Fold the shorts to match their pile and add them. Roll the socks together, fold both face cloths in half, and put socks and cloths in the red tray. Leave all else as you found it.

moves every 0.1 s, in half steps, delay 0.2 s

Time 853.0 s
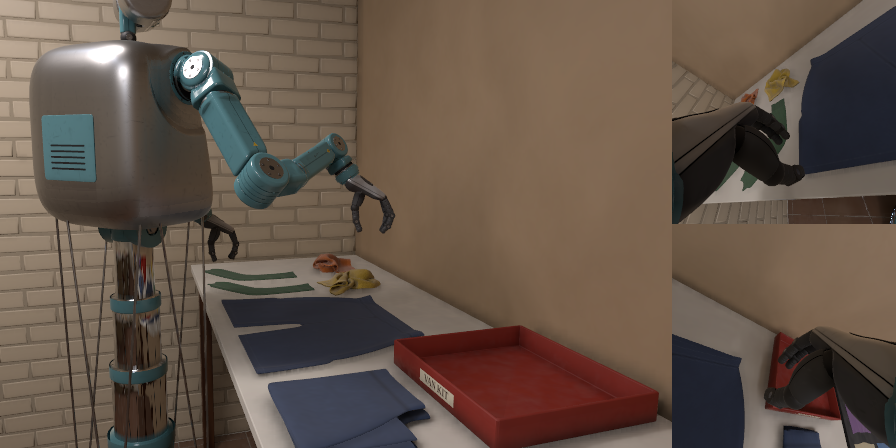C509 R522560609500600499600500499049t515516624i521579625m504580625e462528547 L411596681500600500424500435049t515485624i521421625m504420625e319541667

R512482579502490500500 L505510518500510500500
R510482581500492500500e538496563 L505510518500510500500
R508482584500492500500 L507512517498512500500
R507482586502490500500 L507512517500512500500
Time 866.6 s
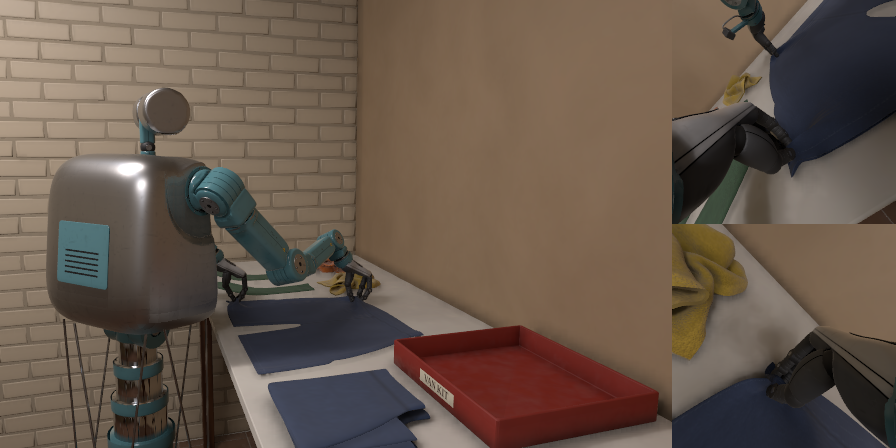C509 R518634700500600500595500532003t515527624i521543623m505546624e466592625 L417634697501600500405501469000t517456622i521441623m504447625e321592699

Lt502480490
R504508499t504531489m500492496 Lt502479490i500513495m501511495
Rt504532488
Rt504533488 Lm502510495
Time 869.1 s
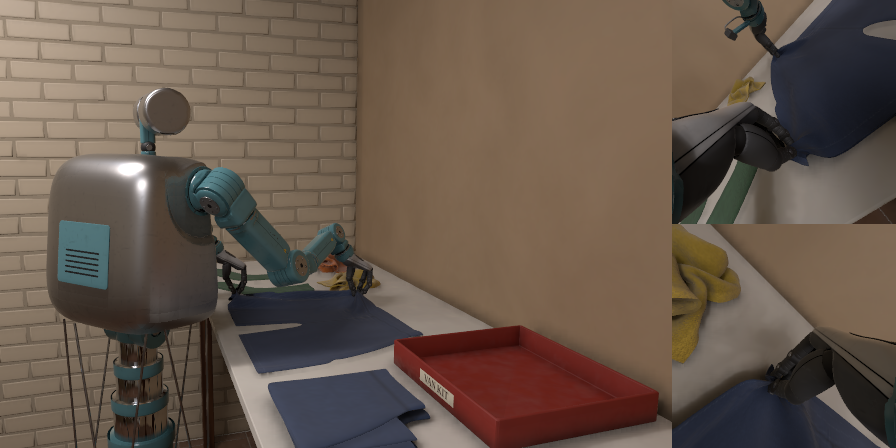C509 R519627698499600502595500532000t515529624i521543623m504544624e467593623 L417625694500600500405500468000t519456622i523441624m505452625e324591700

R505478493504500501500 L503472491i497516494m501510495
R505478491504500501500 L502472490
R505480491506500501500 L502470490t501477488
R505484495506500501500 L503478491i500517493
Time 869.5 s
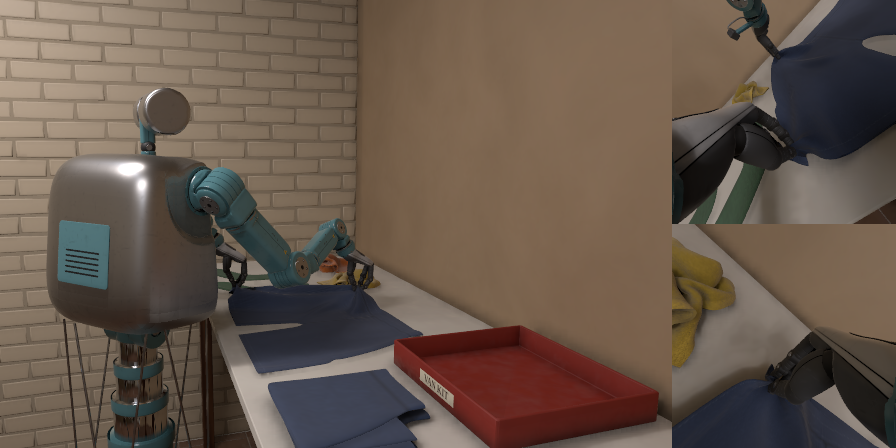C509 R520623696498600506595500532000t515529624i521543623m504544624e468593621 L418619692500600500405500468000t517455623i520440624m502454625e326589701

R504490497 L501490496
R502496500 L500498500
hold
hold
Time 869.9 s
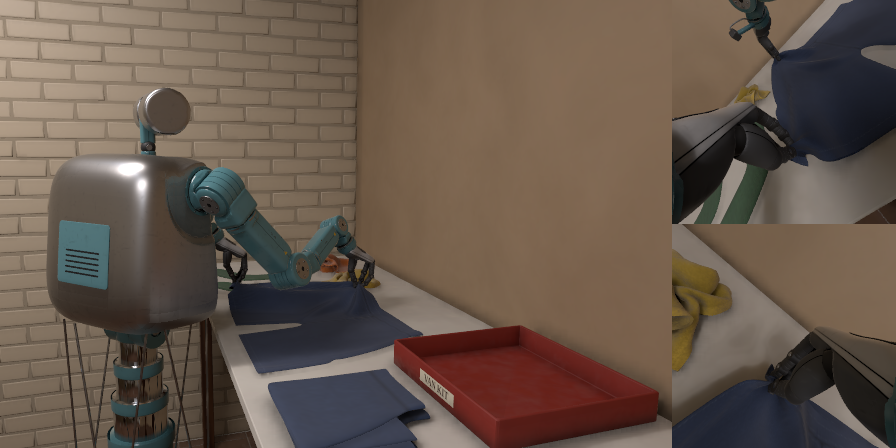C509 R520621696498600508595500532000t515529624i521544623m504544624e468594620 L418616691500600500405500468000t518455623i522441624m503455624e328589702

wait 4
R499492496502500502500 L503482495
R499484492504500501500 L506464489
R500482488505500503500 L508458485
R500482488505500503500 L510458484
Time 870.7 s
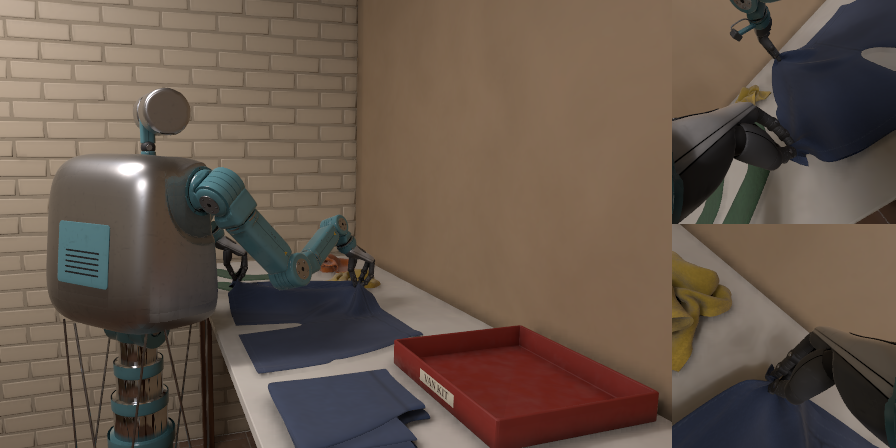C509 R520619695497599510595500532000t515529624i521544623m504544624e468594619 L419611690499600500405500468000t518455623i522441624m503455624e330588702

R501482490507500503500 L510460484
R500484488506500501500 L510462482
R502484488506500501500 L509462480e529482508
R500484488507500503500 L511462480500502500500
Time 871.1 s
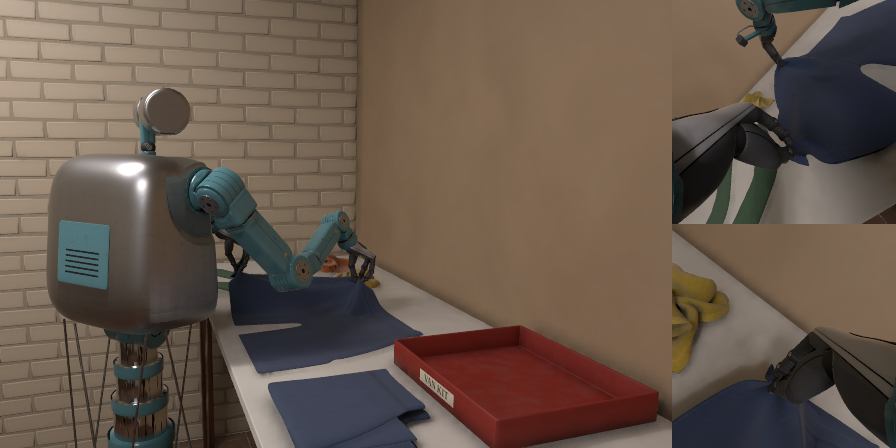C509 R520615692495599515595500532000t515529624i521544623m504544624e469595617 L421603686499600500405499468000t518455623i522441624m503455624e336586703

R502484488507500503500 L511464480
R504484485507500503500 L511466476
R504484485507500503500 L512466474e533476507
R504486483506500501500 L512466474e533462515
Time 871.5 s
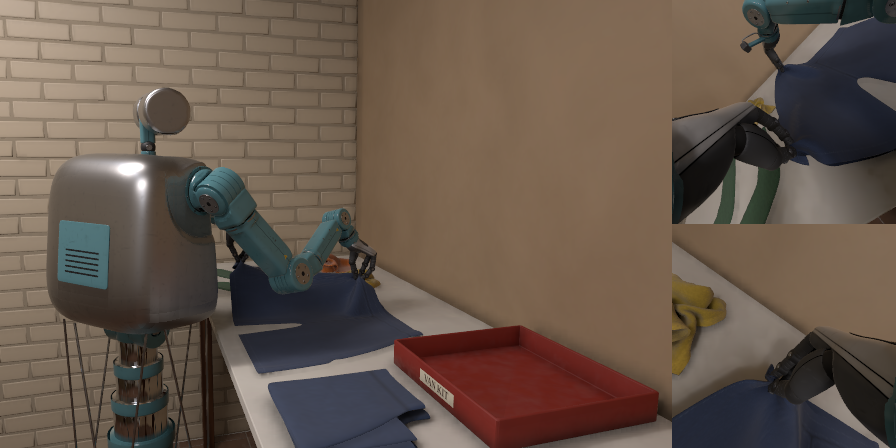C509 R520612690493598519595500532000t515529624i521544623m504544624e469596614 L423596682499600500405500469000t519455623i522441624m503456624e343582704

R504486483506500501500 L512468472e533456517
R504488485507500503500 L510470472e530460514
R503492491 L508482483498500500500e519474507
L503494493
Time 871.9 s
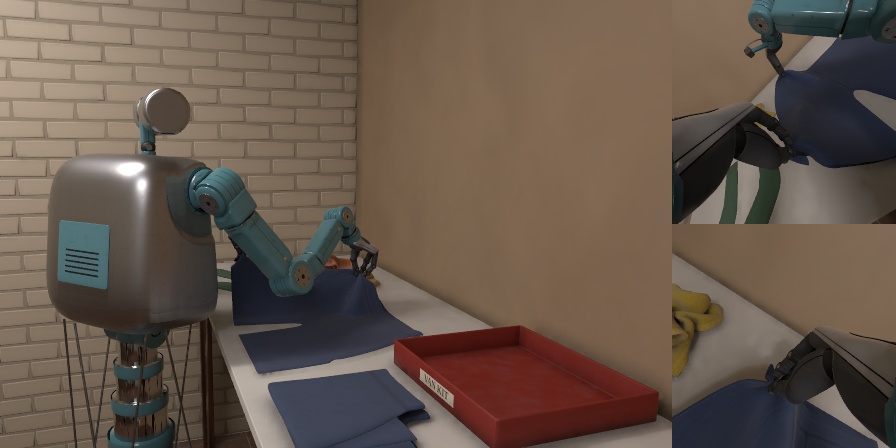C509 R521609687492597524595500532000t515529624i521544623m504544624e469597611 L426589676500600500405500469000t519455623i522441624m503456624e350574707

hold
R500500500
hold
hold
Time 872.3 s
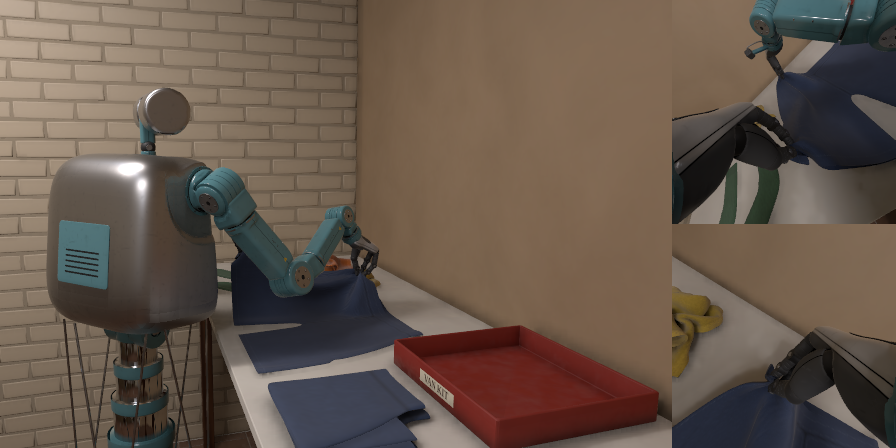C509 R521609686492597524595500532000t515529624i521544623m504544624e470597611 L426589675499600499405499469000t519455623i522441624m503456624e351573708

hold
hold
hold
B498497500
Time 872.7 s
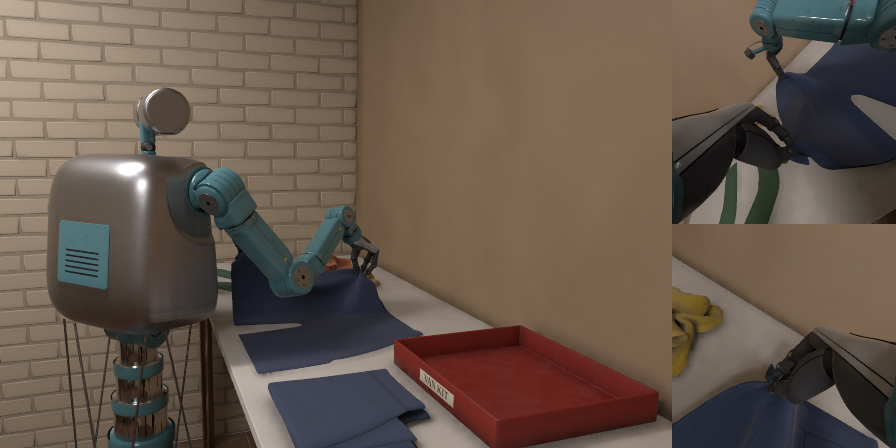C509 R521609686492597524595500532000t515529624i521544623m504544624e470597611 L426589675499600499405499469000t519455623i522441624m503456624e351573708

B491490500
B482480500
B473471500
B467464500
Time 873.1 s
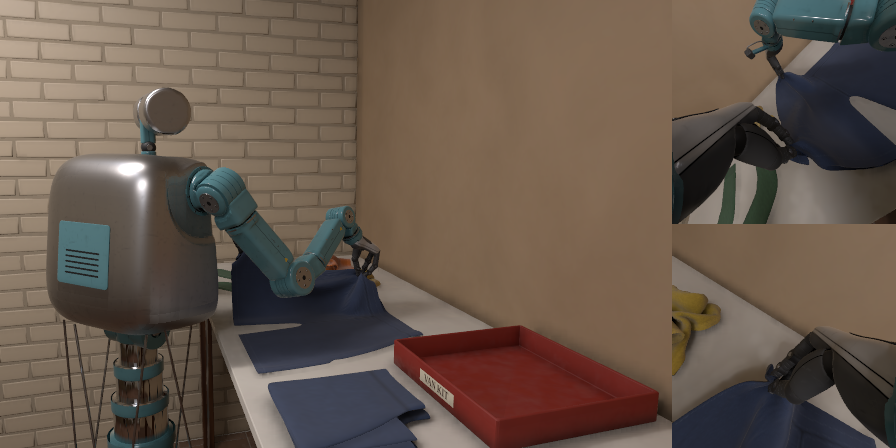C509 R524609679492597524595500532000t515529624i521544623m504544624e472597605 L429589668500600499405499469000t518455623i522441624m503456624e353573702

B462459500
B460456501
B460455501
B461457500
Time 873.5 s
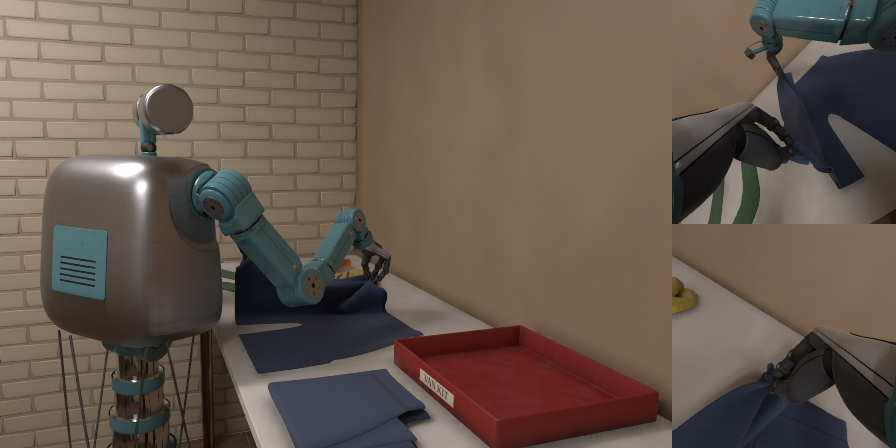C509 R532609655492597524595500532000t515529624i521544623m504544624e479597582 L437589643499600499405499468000t518455623i522441624m503456624e360573679

B465461500
B471468500
B478476500
B486485500
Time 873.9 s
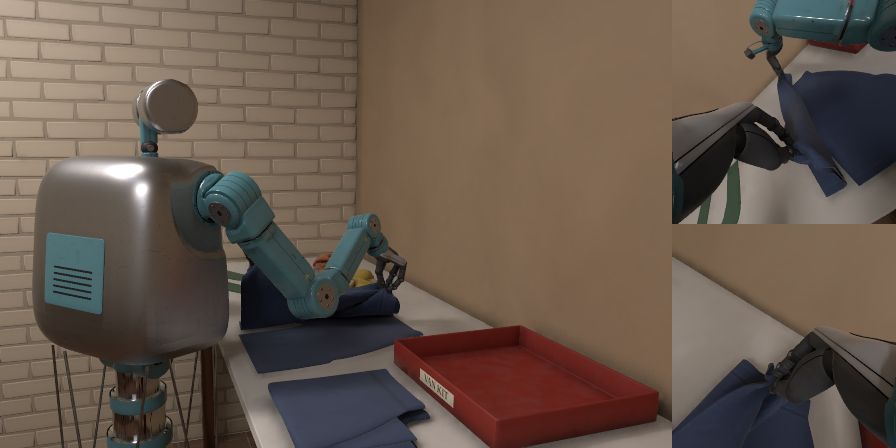C509 R539609633491597525595500532000t515529624i521544623m504544624e487597560 L444589622499600500405499468000t518455623i522441624m503456624e368573657

B495494500
hold
hold
hold
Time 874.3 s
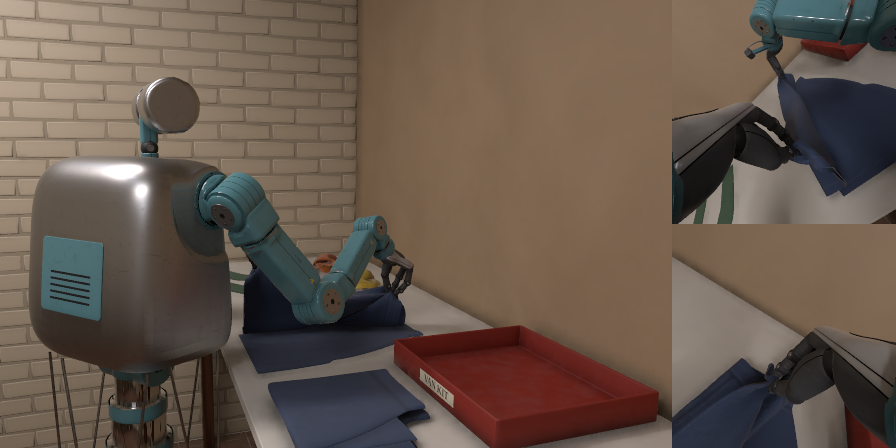C509 R540609630491597524595500532000t515529624i521544623m504544624e489597555 L445589619499600500405499468000t518455623i522441624m503456624e370573651

hold
hold
hold
hold
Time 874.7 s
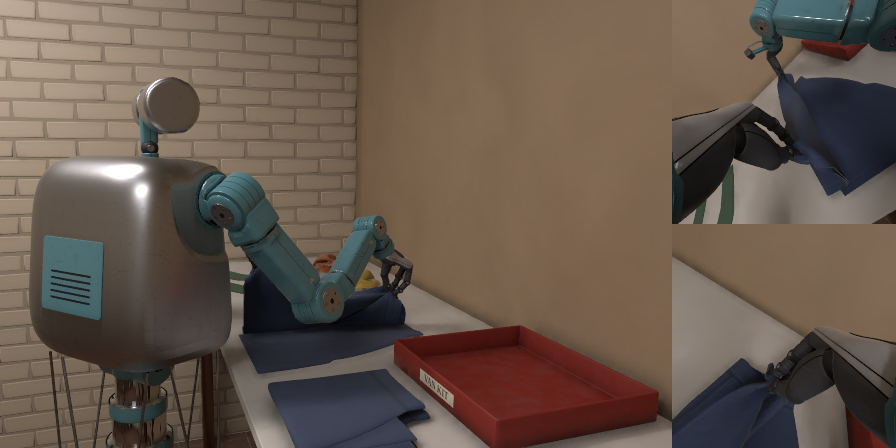C509 R540609631492597524595500532000t515529624i521544623m504544624e489597555 L445589619499600499405499468000t518455623i522441624m503456624e370573652

hold
hold
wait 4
R500500502 L501500504 B499499500
R499500504 L499500506 B498498501
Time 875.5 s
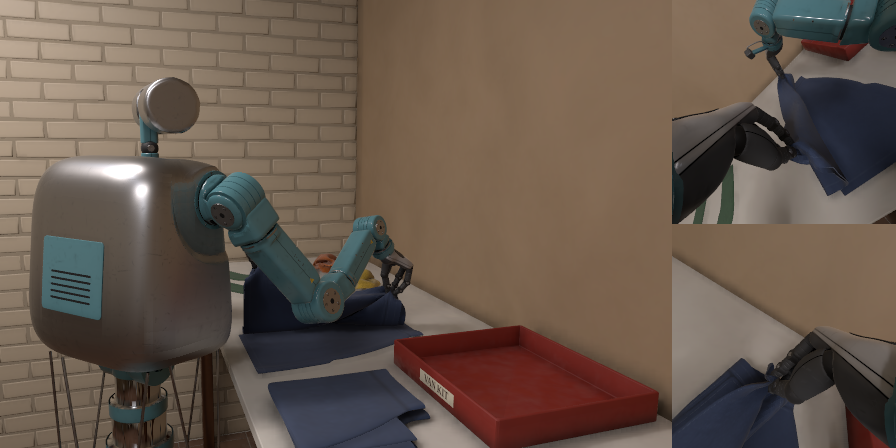C509 R540609631492597524595500532000t515529624i521544623m504544624e489597555 L445589619499600499405499468000t518455623i522441624m503456624e370573652

R499500506 L499498506 B498498501
R499498506 L497498507 B497497501
R497498509 L498500510 B496496501
R498500510 L498500510 B495495501
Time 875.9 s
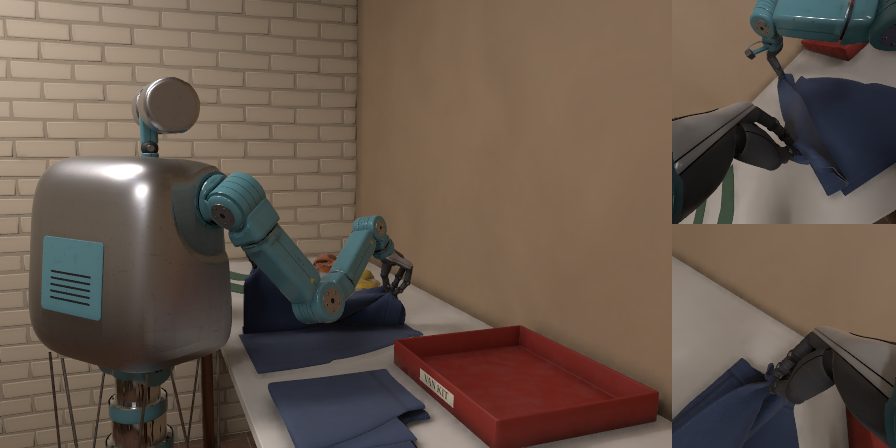C509 R540609631492597524595500532000t515529624i521544623m504544624e489597555 L445589620499600499405499468000t518455623i522441624m503456624e369573651

R498500510500502500500 L498500512500502500500 B495495501
R498500512 L498500516 B494495502
R496500515 L497500519 B493494502
R496500515 L494500517 B493493502
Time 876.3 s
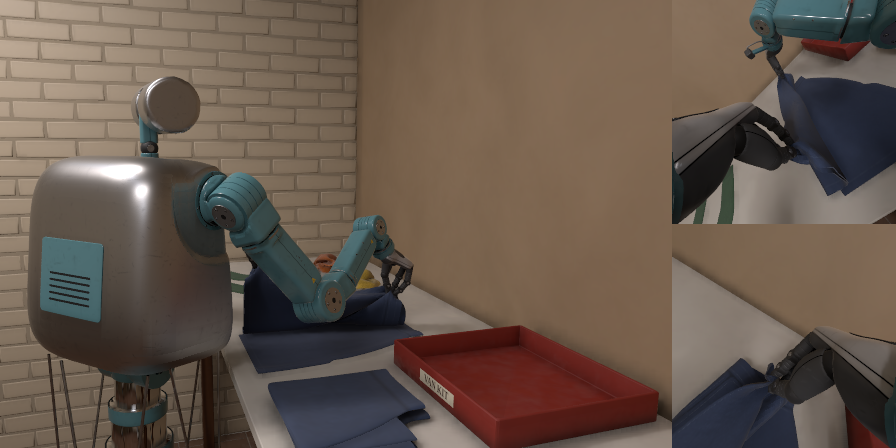C509 R540609631492597524595500532000t515529624i521544623m504544624e489596554 L445589620499600499405499469000t518455623i522441624m503456624e367572648

R498500514 L496500517 B493492502
R499500518500502500500 L497500521500502500500 B492492502
R497500521 L497500523 B491491503
R495498519 L496498525 B490491503
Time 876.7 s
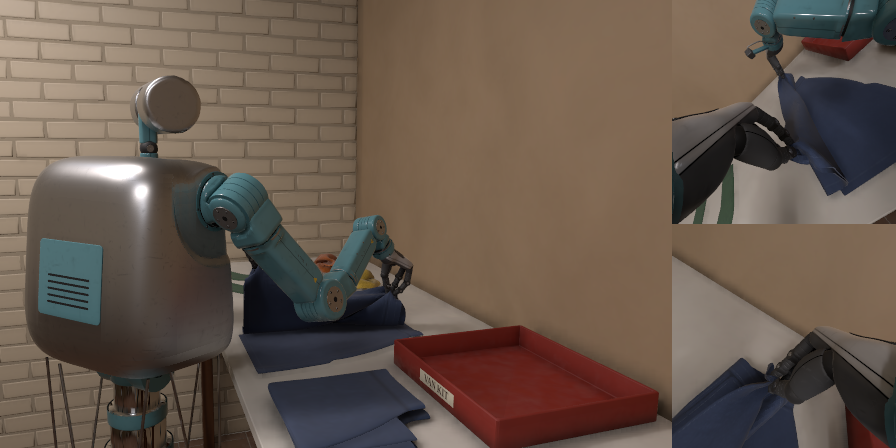C509 R540609630492597524595500532000t515529624i521544623m504544624e490595553 L445589619499600499405499469000t518455623i522441624m503456624e365572645

R497498519 L496498525 B490491503
R497500521500502500500 L496500525500502500500 B490490503
R495500523 L494500527 B490489503
R495500523 L496500527 B489489503
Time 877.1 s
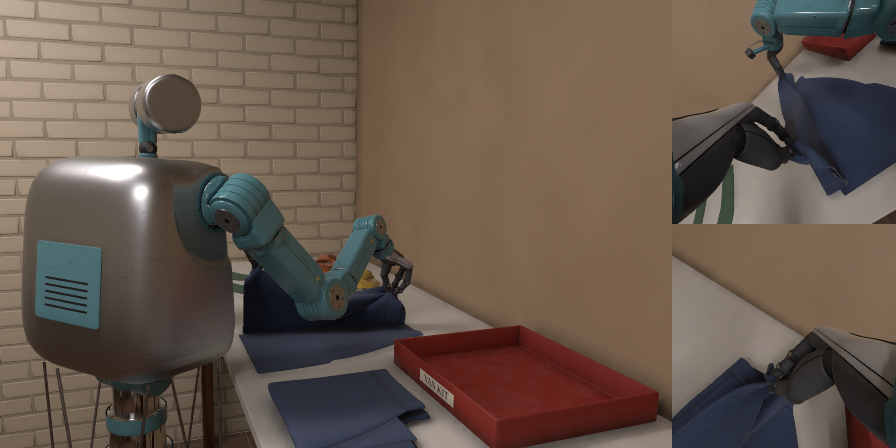C509 R540609630492597524595500532000t515529624i521544623m504544624e491593551 L445589619499600499405499468000t518455623i522441624m503456624e362572640

R495500523 L496500529500502500500 B489490503
R496498525500502500500 L494500529 B489489503
R496498525 L493500531 B488489503
R496500525 L494500529 B488489503
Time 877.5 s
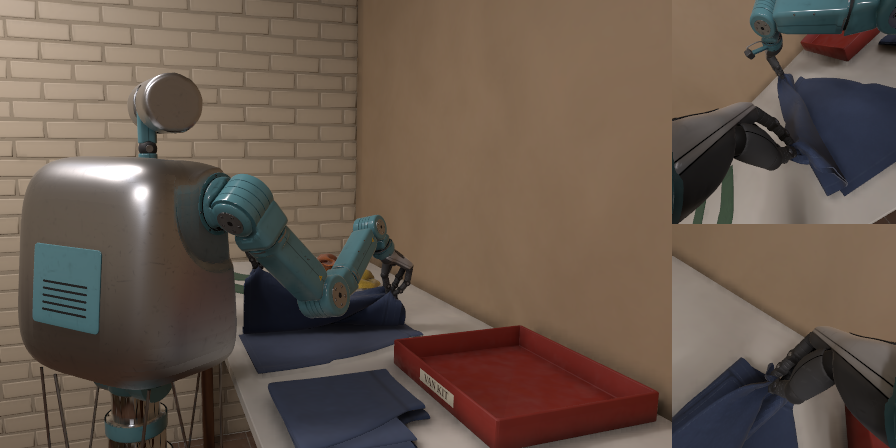C509 R540609630491597524595500532000t515529624i521544623m504544624e492591550 L445589619500600499405499469000t519455623i522441624m503456624e360571634

R494500525502502500500 L494498527500502500500 B488488503
R494500525 L495500531 B488488504
R498500525500502500500 L497500531500502500500 B488488504
R496500525 L494500529 B488488503
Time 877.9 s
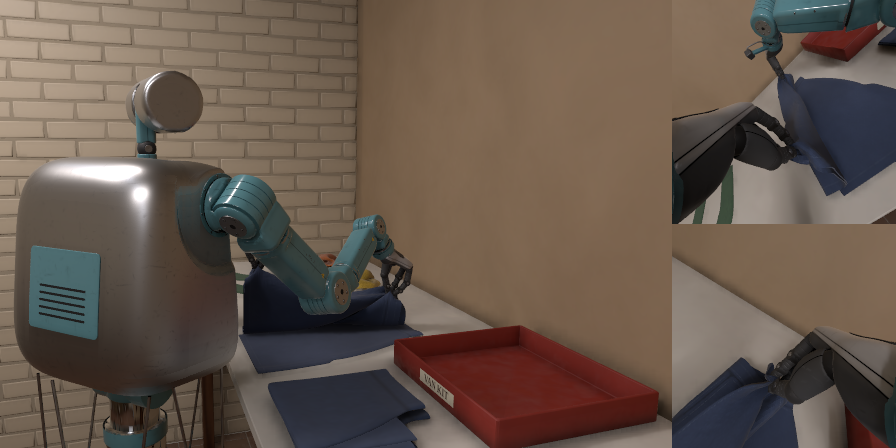C509 R540609630492597525595500532000t515529624i521544623m504544624e493589548 L445589619499600499405499469000t518455623i522441624m503456624e358570627

R494498525 L495500531 B488489503
R496500525500502500500 L495500531500502500500 B489489503
R496498525 L494498529 B489489503
R496500525 L494500529 B489489503
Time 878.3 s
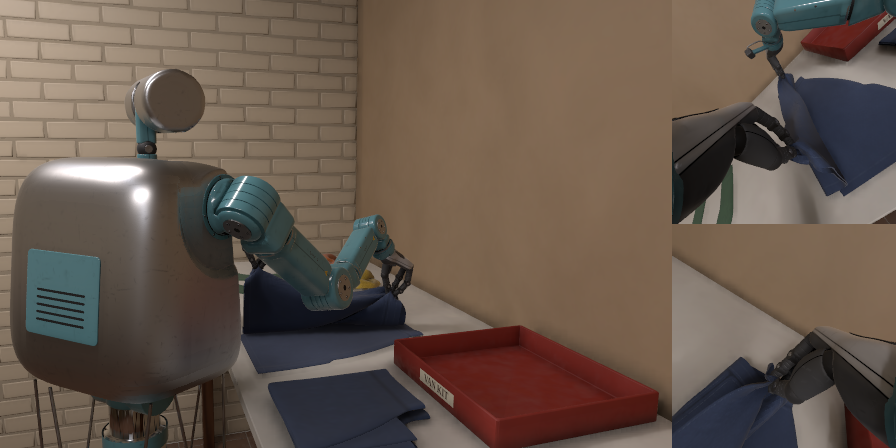C509 R540609630491597524595500532000t515529624i521544623m504544624e494586546 L445589619500600499405499469000t519455623i522441624m503456624e356569620

R495500523 L494500529 B489489504
R495500523500502500500 L494500527500502500500 B489489504
R497498523 L496500527 B489489503
R497500523 L496500525 B490490502
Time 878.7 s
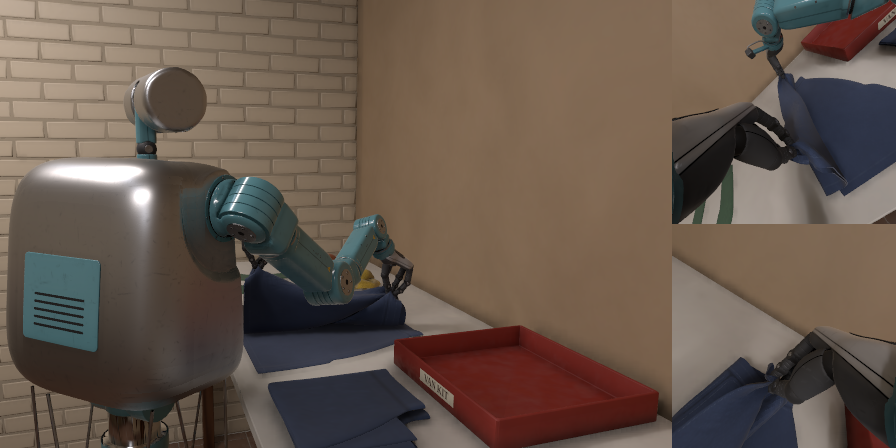C509 R540609630491597524595501532000t515529624i521544623m504544624e495582544 L445589619500600499405499468000t518455623i522441624m503456624e355568614

R497500521502502500500 L496498525502502500500 B490491502
R495500519 L496498525 B490491503
R495498519 L495500523 B491491503
R496500517 L497500521 B492492503
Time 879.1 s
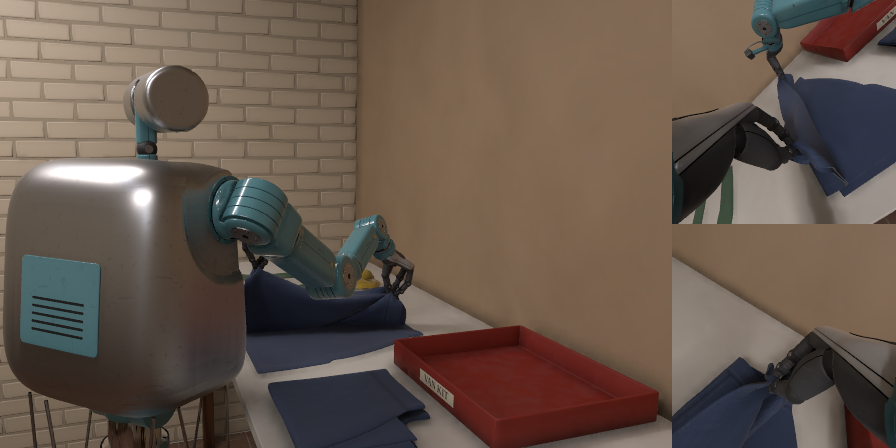C509 R540609629491596525595500531000t515529624i521544623m504544624e496579542 L445589619500600500405500469000t519455623i522441624m503456624e356567608

R498500516 L497500521 B492492502
R496500517500502498500 L495500519500502500500 B493493502
R498498514 L496500517 B494494502
R498498514 L498500516 B494494502
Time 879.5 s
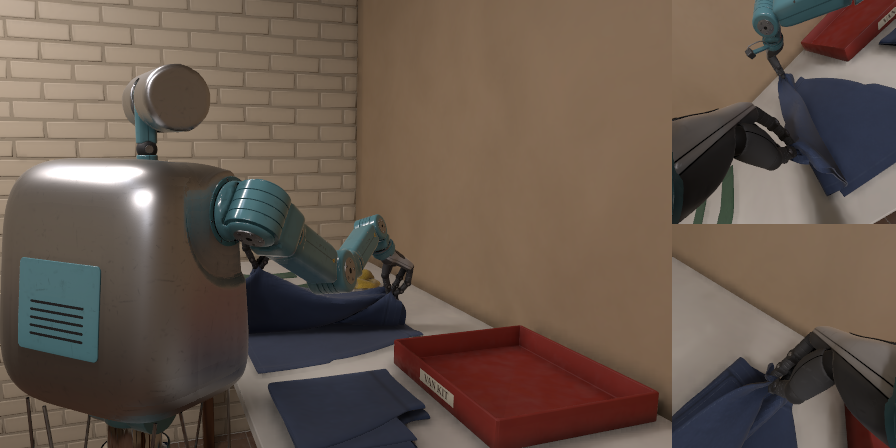C509 R540609629492597525595500531000t515529624i521544623m504544624e496575541 L445589619500600500405500469000t519455623i522441624m503456624e356567603

R498500512 L498500514 B494495501
R497500509 L498498510 B495495501
R497500507 L498500510 B496496501
R499500508 L499500510 B497497501
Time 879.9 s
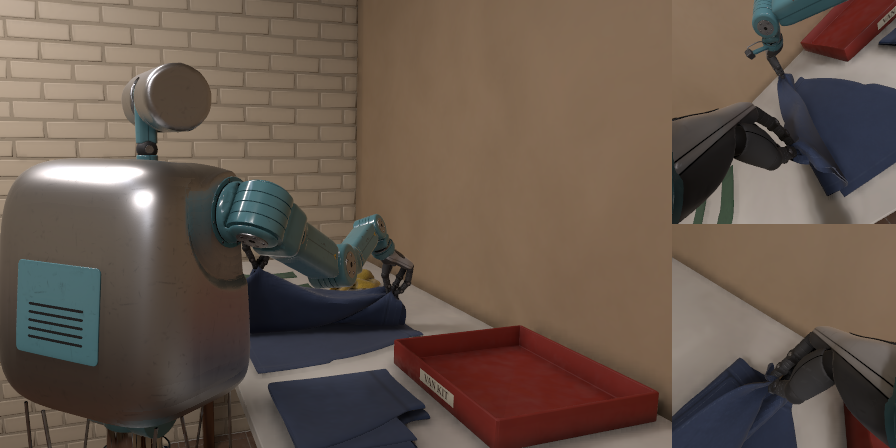C509 R540609629492597525595500532000t515529624i521544623m504544624e497572541 L445588619500600500405500469000t518455623i522441624m503456624e356566600

R501500506 L499500506 B497497501
R499498504 L499500504500502500500
B499499500
hold
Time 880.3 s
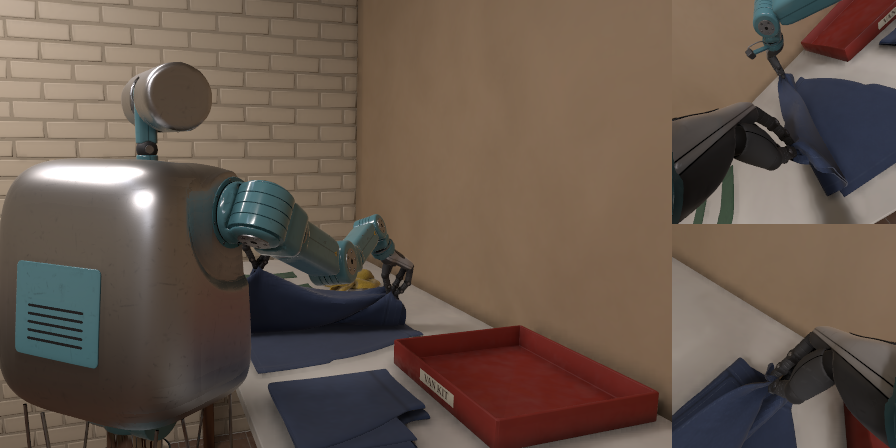C509 R540608629492597525595500532000t515529624i521544623m504544624e497571540 L446589619500600500405500469000t519455623i522441624m503456624e357566598

hold
hold
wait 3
R493478521504500501500 L501464492504500501500
R484456543510500502500 L504432485509500503500
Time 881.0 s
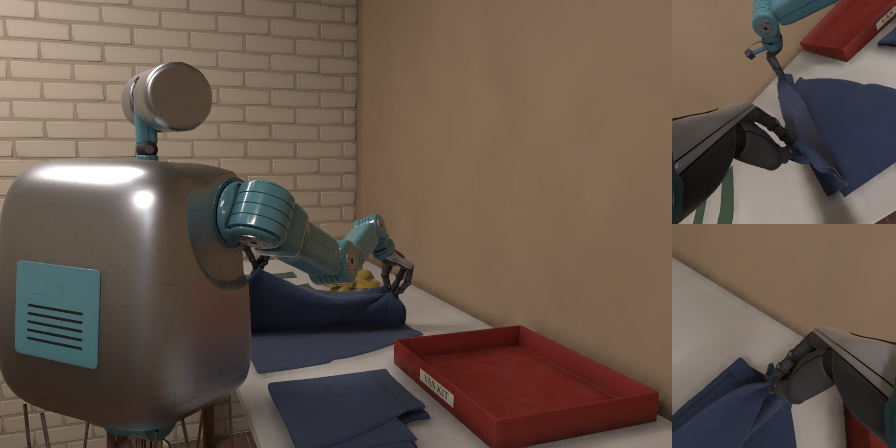C509 R540609629492597525595500532000t515529624i521544623m504544624e497571540 L446589619500600500405500469000t519455623i522441624m503456624e357566598

R483446547513500504500 L507422479513500504500
R486456539513500504500 L506432475511500504500
R489464532513500504500 L508444473510498502500
R490472526513500504500 L510456470510498502500
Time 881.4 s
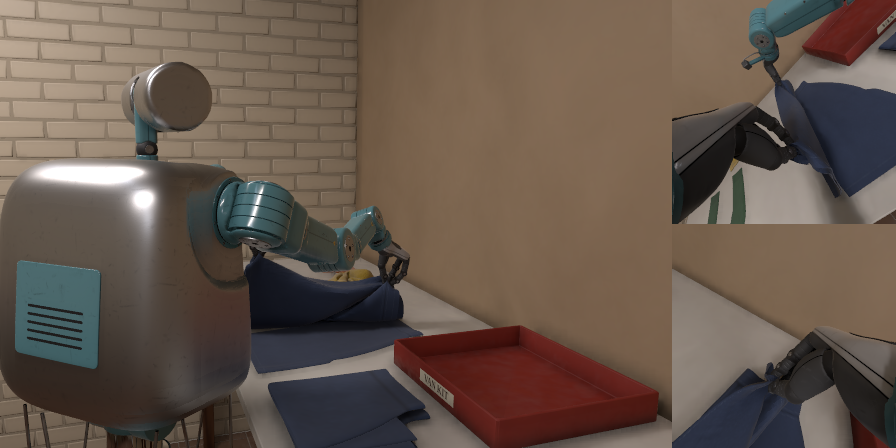C509 R537599638490594532595500532000t515529624i521544623m504544624e495561545 L447574615497600507405499469000t519455623i522441624m503456624e361559601

R494480517513500504500 L509470468511500504500
R499488508513500504500 L511482466511500504500
R502498498513500504500 L512494462513500504500
R504504487513500504500 L514508457513500504500
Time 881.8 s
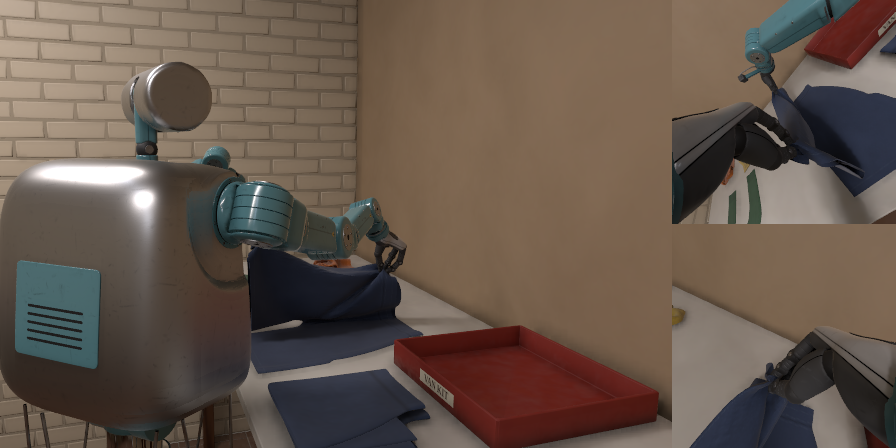C509 R535595642487591540595500532000t515529624i521544623m504544624e495560546 L448568609495599514405500468000t519455623i522441624m503456624e365554601

R507510479511500504500 L517518451513500504500
R510516472511500504500 L518526447513500504500
R512518470513500504500 L518530445513502504500
R511520468513500504500e512554460 L518532445513502504500
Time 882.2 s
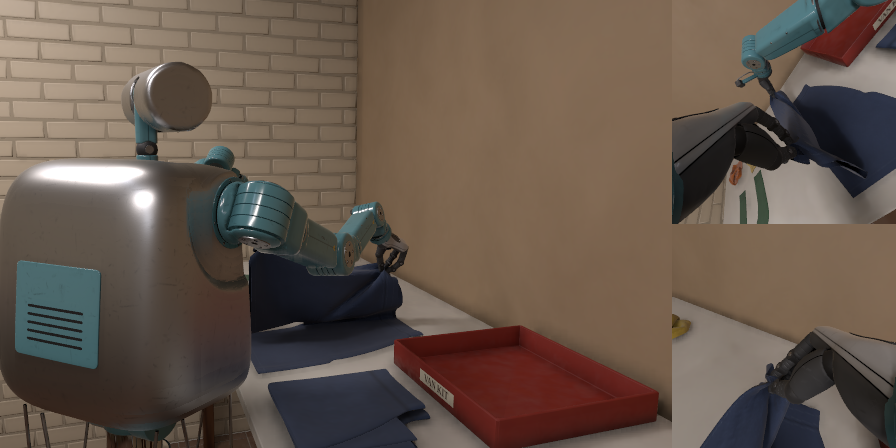C509 R537596639484586548595500532000t515529624i521544623m504544624e496571540 L452571599492596525405500468000t519455623i522441624m503456624e371555600

R510518470511500504500e520544459 L517534449511500504500
R510520472511500504500e524536460 L515534451511500504500e531496493
R508522474510500502500e524532460 L515536453511500504500e530482496
R508522474509500503500e524528458 L514536456513500504500e532476495
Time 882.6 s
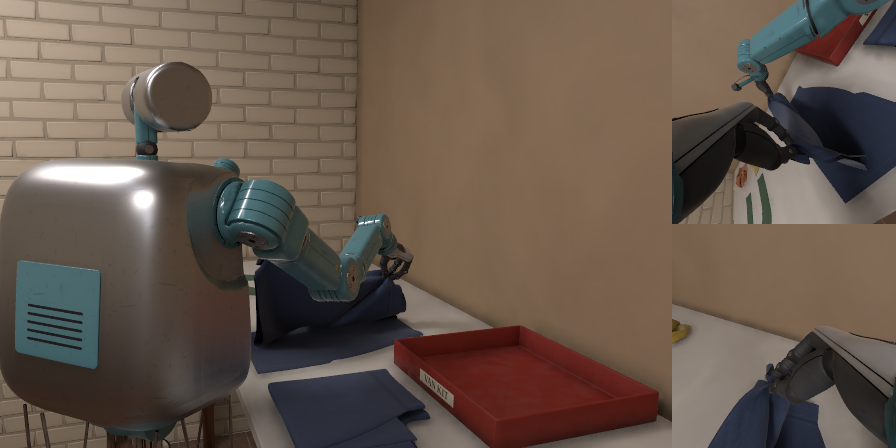C509 R539600633482581556595500532000t515529624i521544623m504544624e499581532 L455578588489593534405500469000t519455623i522441624m503456624e378556598

R508524474509500503500e522524460 L514540457513500504500e535482493
R509526476509500505500e515524463 L514542459511500504500e538496486
R507526479509500505500 L512542462511500504500e538510482
R505524481509500503500 L511544464510500502500e536518481
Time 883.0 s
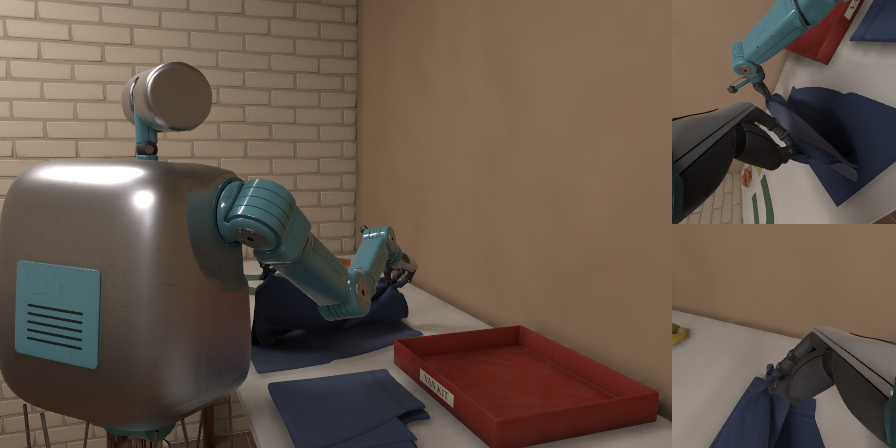C509 R541605628480577561595500531000t515529624i521544623m504544624e504587523 L458586579486589542405500468000t519455623i522441624m503456624e385553597

R505526481509500503500 L511546466510500502500
R507526481509500503500 L511548468509500505500
R508526483507500503500 L509548468509500503500
R506526485506500501500 L508550471509500503500e524538472
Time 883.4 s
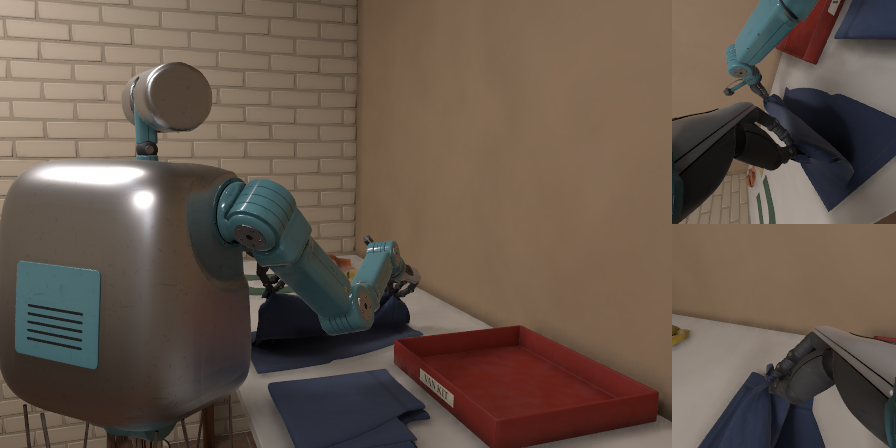C509 R541610624478573565595500531000t515529624i521544623m504544624e504592517 L460594573484586548405500468000t519455623i522441624m503456624e393557592

R504528485506500501500 L508552474510500502500e517556465
R504526487507500503500 L508550474509502503500e512562462
R503516491 L504530483e504540475
L501510496502500502500
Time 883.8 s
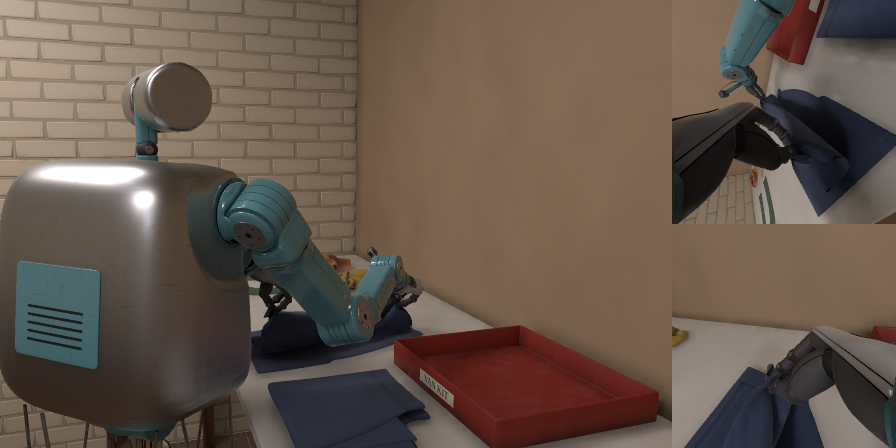C509 R543615621477569568595500532000t515529624i521544623m504544624e503595513 L462605567482582554405500468000t519455623i522441624m503456624e397568585

hold
L500500500
hold
hold
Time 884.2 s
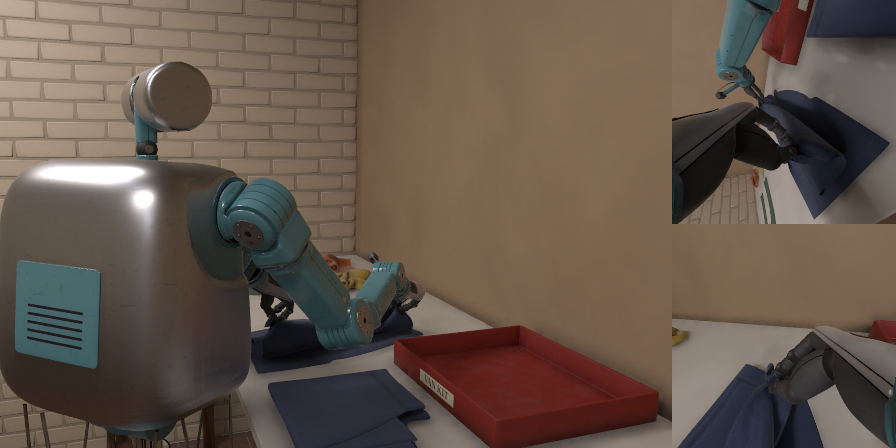C509 R543617620477568569595500531000t515529624i521544623m504544624e503595512 L463608566481581556405500468000t519455623i522441624m503456624e397569584

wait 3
R499488508500500498500 L496478511498500498500
R496476515498500498500 L493456521496500499500
R493470519496500499500 L490446528494500499500
R493474519494500499500 L490448530494500499500
R495474521496500499500 L489450532495500497500
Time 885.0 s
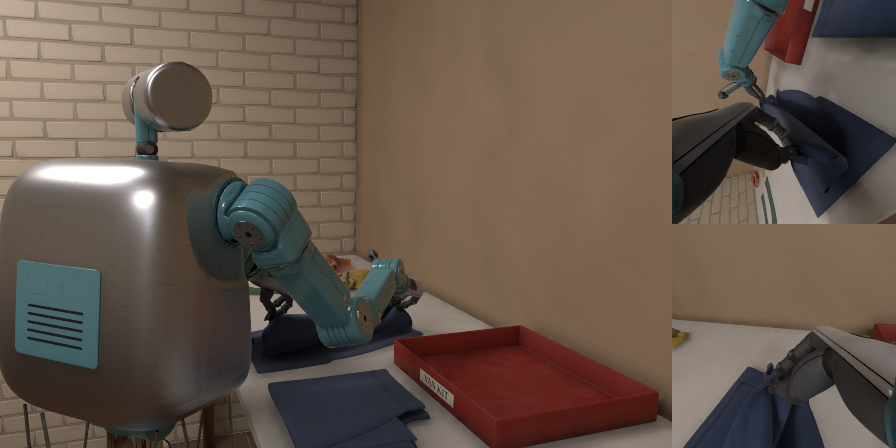C509 R542614622477569568595500532000t515529624i521544623m504544624e503593515 L462602569482582554405500469000t519455623i522441624m503456624e395566587

R493474521496500499500 L489452532495500497500
R493476521496500499500 L489454534496500499500
R493474521495500497500 L489458534494500499500e478462526
R493476521495500497500 L489460536494498499500e474448530
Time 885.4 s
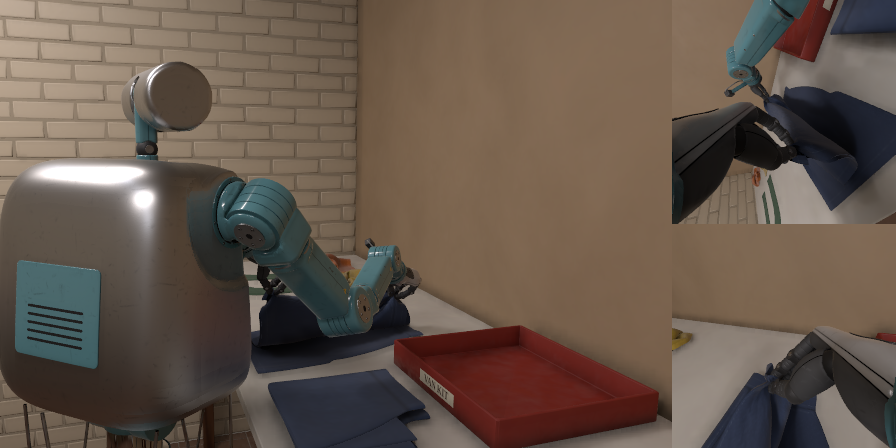C509 R541608627478572566595500532000t515529624i521544623m504544624e503590521 L459591576484585551405501469000t519455623i522441624m503456624e390562592

R491478524496500499500e509474521 L487462536496498499500e470444529
R491478524496500499500e515468520 L486462539496500499500e465448525
R493476523496500499500e509470523 L486462543496500499500e461462522
R492476526496500499500 L485464547494500499500e460476518
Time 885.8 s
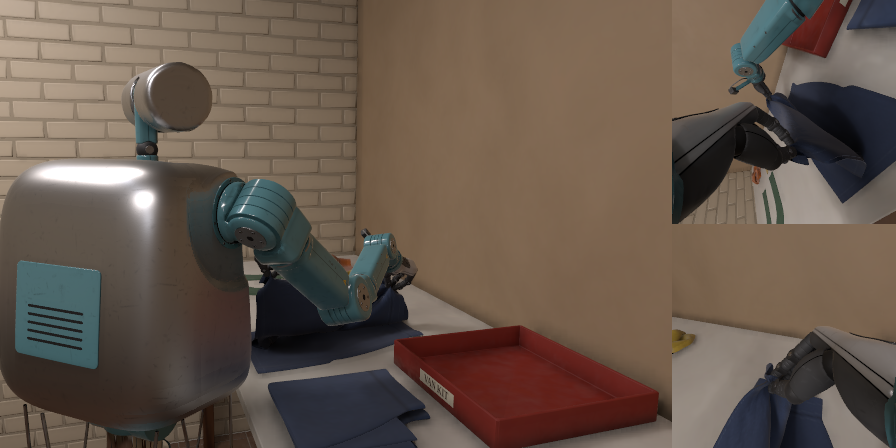C509 R539603631479574563595500532000t515529624i521544623m504544624e504584525 L457583583484587547405500468000t519455623i522441624m503456624e383551598

R490476528 L483466549494500499500
R490478530496500499500 L483466549496500499500
R490480528 L483468551496500499500
R490482528496500499500 L483474551496500499500
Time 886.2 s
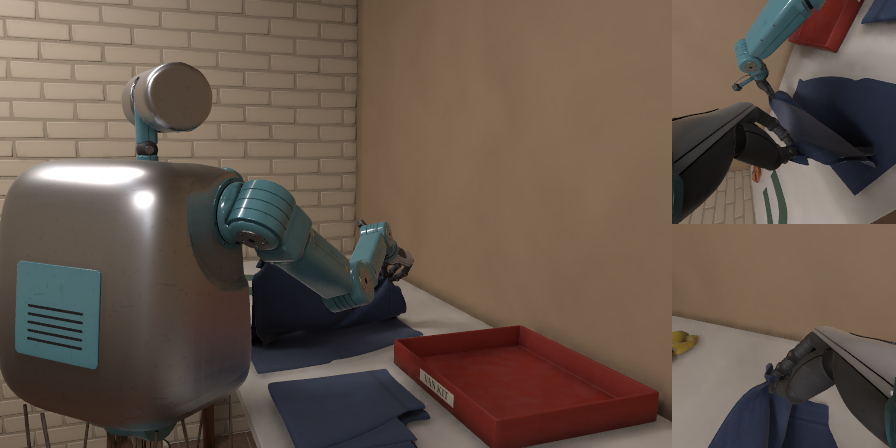C509 R537598638480577561595500532000t515529624i521544623m504544624e503578532 L453575594486589544405500469000t519455623i522441624m503456624e375547601

R492486526 L483480549496500499500
R494492525498500498500 L483490549496500499500
R495498521 L485502547
R492504517 L486522543
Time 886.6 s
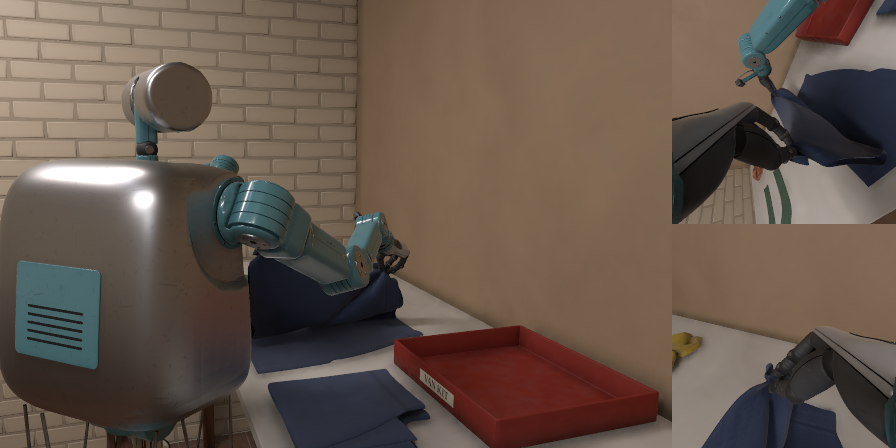C509 R536595643481578559595500532000t515529624i521544623m504544624e501571537 L450570604486590541405500469000t519455623i522441624m503456624e367545603

R494510513 L489538534e475530498
R499516504 L494546517
R502520498502500502500 L498548502
R504528489504500501500 L502554490
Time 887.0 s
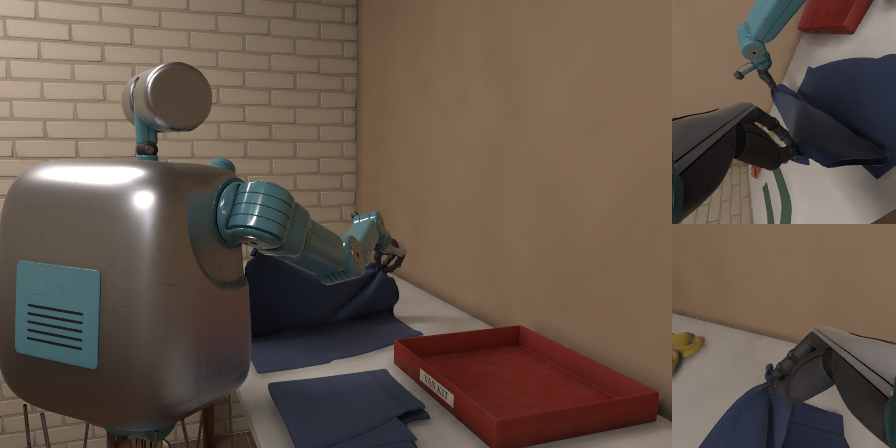C509 R534597646481578559595499532000t515529624i521544623m504544624e500569540 L448576612487591540405500469000t519455623i522441624m503456624e362550602

R506530485504500501500 L506556485
R504520489 L504536487
R501506496
hold
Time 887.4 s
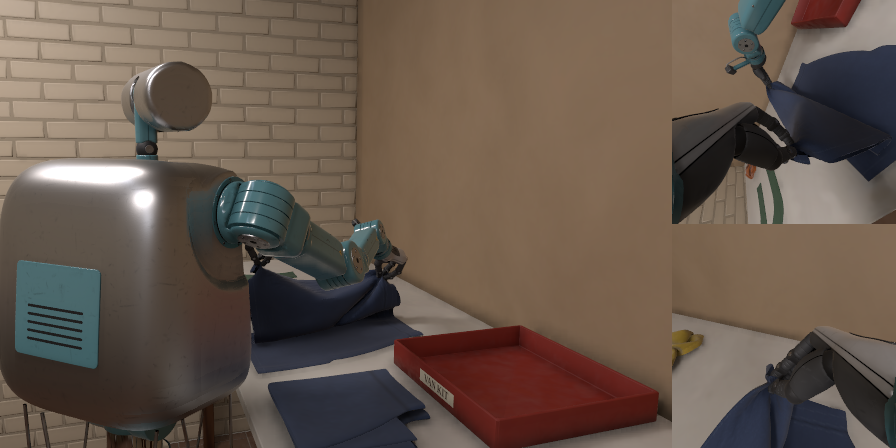C509 R535602644480577561595500532000t515529624i521544623m504544624e500573537 L448587610486591540405500469000t519455623i522441624m503456624e362556601

L500500500
hold
hold
hold
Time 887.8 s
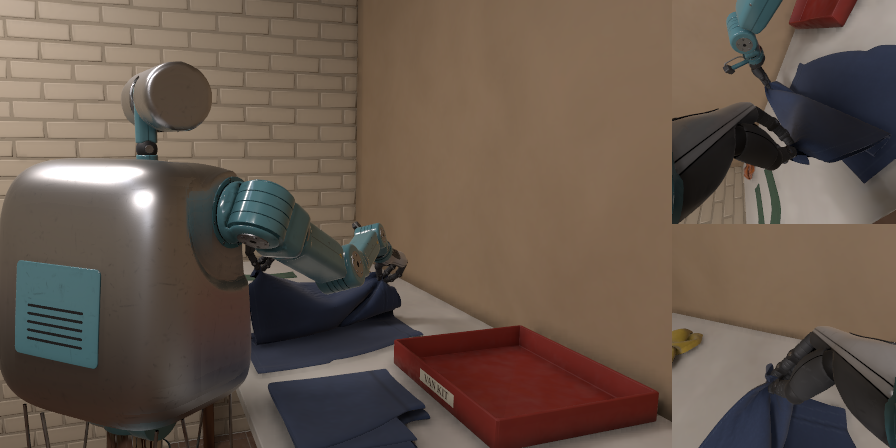C509 R535603644480577561595500532000t515529624i521544623m504544624e500573537 L448587610487591540405500469000t519455623i522441624m503456624e362556601

hold
hold
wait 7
R501490504502500502500 L498476502
R499480508 L496454503
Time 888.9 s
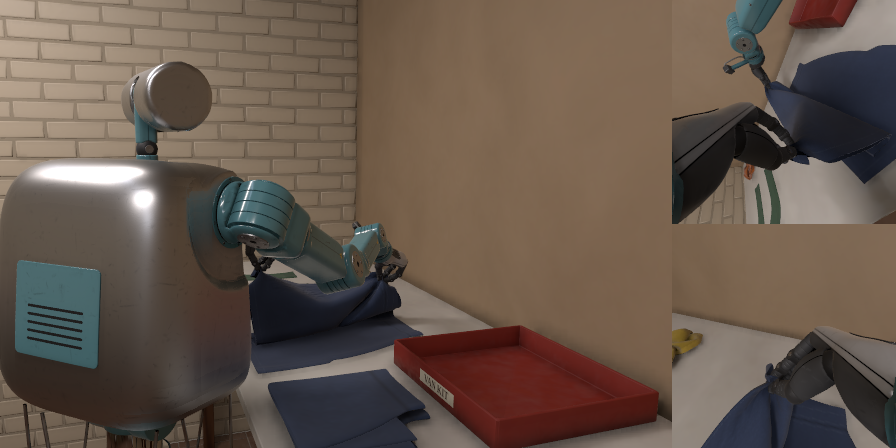C509 R535603644480577561595500532000t515529624i521544623m504544624e500573537 L448587610487591540405500469000t519455623i522441624m503456624e362556601

R497476509504500501500 L495448505
R495480509 L493454509498500500500
R498482510502500502500 L492460513
R498484510502500502500 L492464513
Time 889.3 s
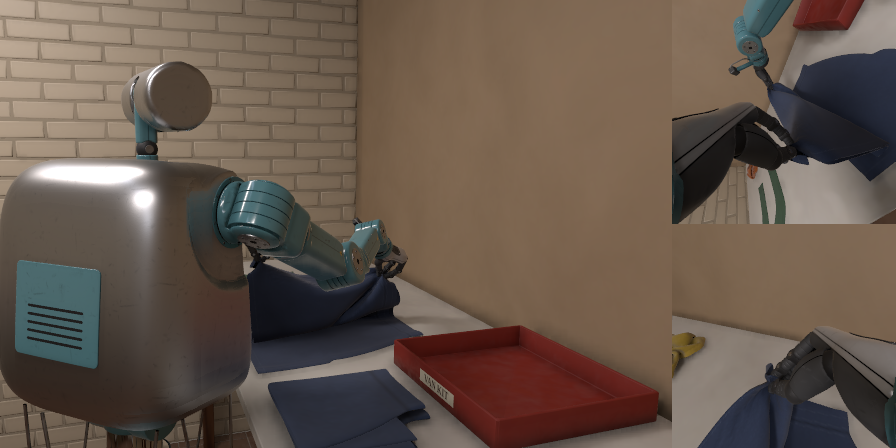C509 R535599645479575562595500532000t515529624i521544623m504544624e500572538 L447579610487591540405500469000t519455623i522441624m503456624e362551602

R496490511504500501500 L490472516
R496492511 L487478522
R494494511504500501500 L482482531
R494496511 L481484537
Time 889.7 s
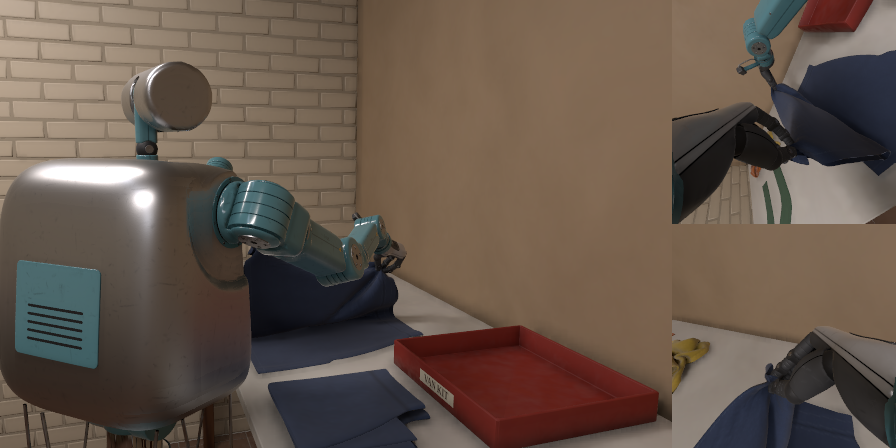C509 R534596648478574564595500532000t515529624i521544623m504544624e499569540 L445572614487591540405500469000t519455623i522441624m503456624e361548603

R496498511502500502500 L480488541
R496498511502500502500 L480492543
R496498511502500500500 L480502541
R495500509 L482512539
